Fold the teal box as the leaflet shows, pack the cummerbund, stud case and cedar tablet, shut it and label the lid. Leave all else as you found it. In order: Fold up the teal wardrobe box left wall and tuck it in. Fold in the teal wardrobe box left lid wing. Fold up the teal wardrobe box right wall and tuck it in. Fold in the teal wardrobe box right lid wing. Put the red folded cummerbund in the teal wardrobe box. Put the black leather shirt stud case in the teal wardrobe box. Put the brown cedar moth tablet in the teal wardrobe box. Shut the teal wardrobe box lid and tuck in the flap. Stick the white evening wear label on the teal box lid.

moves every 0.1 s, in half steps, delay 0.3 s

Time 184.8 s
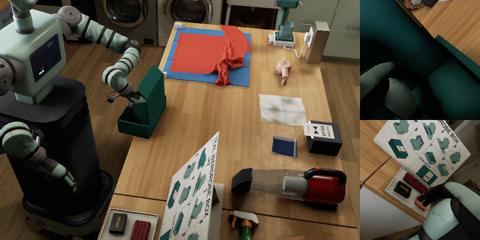C542 R416727422500600500593500463070t512498604i518580605m503580605e326708441 L467761539508600499401508515068t513500605i518420605m503421605e449728618

L569500493499500492500
L561494494498502496500
L518468499498502503500
L475440506500500510500e510478500
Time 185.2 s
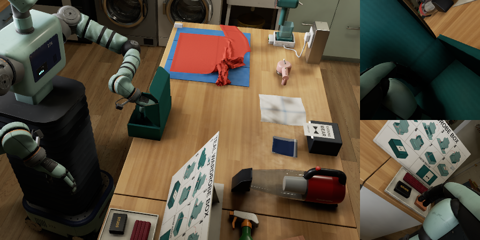C542 R416728422500600500593500463070t512498604i518580605m503580605e326708441 L482762537521598498403521513068t513500605i518420605m503421605e450725616

L465424508501500511500e512470497
L473420512503502510500e513468500
L467440538503514512500
L461466569503526515500t500503500i500497500m500497500
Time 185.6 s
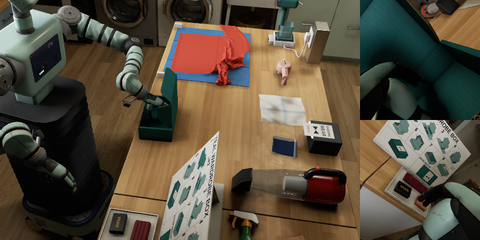C542 R416728422500600500593500463070t512498604i518580605m503580605e326708441 L483754536517598497402517513068t513500605i518420605m503421605e453720616

L462478593503530515500t500505500i500495500m500495500
L468480605504526514500
L478482608504520511500
L488484608504516508500t500503499i500498500m500497500
